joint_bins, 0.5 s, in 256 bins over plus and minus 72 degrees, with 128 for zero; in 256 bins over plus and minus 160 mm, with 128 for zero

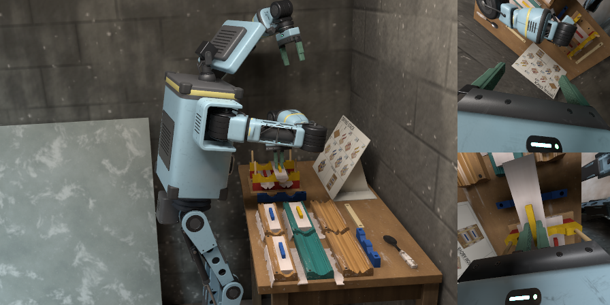R joints 90 24 -89 122 83 -100 24, 310 -81 142, -4 -14 -99, -96 27 0, 12. L joints 142 -1 -74 61 118 -103 83, 383 -82 589, 14 -25 -96, -13 96 -26, 110. Torso joints 502. Base. Camera -462 -1904 877, 27 91 -32, 95 -30 -5

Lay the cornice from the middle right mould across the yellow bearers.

135 94 125 103 135 131 137 0 128 128 128 128 128 128 128 255 127 128 128 128
